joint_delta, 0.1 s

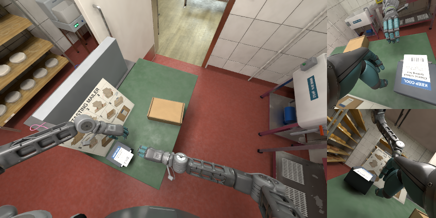R joints 18 36 -83 114 -22 -3 45, 232 125 972, 14 65 -75, 15 73 67, 32, tips 15 24 124, 21 71 125, 4 71 125, -13 72 122. L joints 27 83 -61 123 98 -46 -48, 309 273 989, -17 4 -98, -24 97 8, 30, tips 15 -24 124, 22 -69 125, 4 -69 125, -12 -69 121. Torso joints 522. Base. Head 5 66. Camera 219 5 1663, 41 3 -91, 8 -100 0

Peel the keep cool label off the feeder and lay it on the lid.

R316431639408441678420502t500499500i500500500m500501500r500500500 L491495501451592400296501t500500500i500500500m500501500r500500500 B500500500
